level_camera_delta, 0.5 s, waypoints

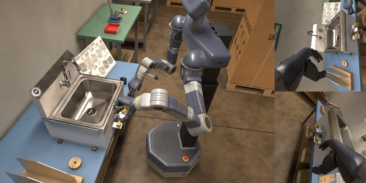R -1 1025 1060, -14 98 15, -62 3 -79, 72, tips 15 4 125, 23 90 126, 6 91 125, -10 41 65, -21 39 59. L -67 714 590, -53 82 -22, 50 10 -86, 37, tips 15 -21 124, 24 -73 125, 6 -73 125, -10 -41 66, -22 -39 60. Base. Camera 1927, 1 69 72, 100 -2 0

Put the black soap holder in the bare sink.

R501512615477496467503t500497500i500501500m500500500r500500500l500500501 L499500500500500500499t500501500i501500500m500500500r500500500l500500500 B500500500
